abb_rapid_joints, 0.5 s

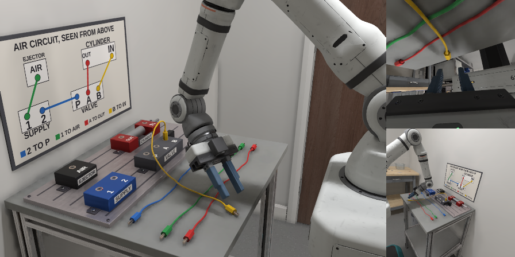R joints -1 41 121 24 65 10, 354 87 54, -66 36 -66, -48 -88 0, 32. Torso joints 544. Base. Camera 110 782 495, 41 -84 -37, -90 -43 -1
MoveAbsJ [-0.8,40.8,121.2,24.3,64.8,9.7], vmax, fine, tool0;
g_MoveTo 32.1;
Set_torso [543.7];
Set_base [0.0,0.0,0.0];

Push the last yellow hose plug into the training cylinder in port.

MoveAbsJ [-0.9,41.8,120.7,24.5,64.4,9.5], vmax, fine, tool0;
Set_base [0.2,0.0,0.0];
